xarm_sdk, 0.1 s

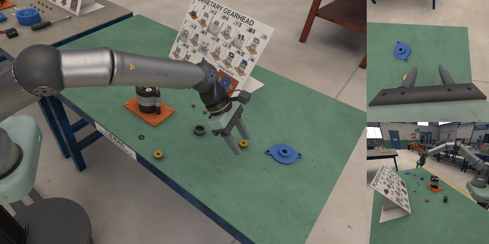R 770 -179 928, 45 -42 -79, -68 -73 0, 56. Base. Camera 477 -624 1509, 18 68 -71, 97 -23 3
arm.set_servo_cartesian([770.0, -179.3, 927.6, -179.9, -37.9, -43.1])
arm.set_gripper_position(431)
base.move(0.0, 0.0, 0.0)

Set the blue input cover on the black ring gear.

arm.set_servo_cartesian([822.2, -168.3, 920.3, -180.1, -46.9, -31.9])
base.move(-0.1, 0.0, 0.0)
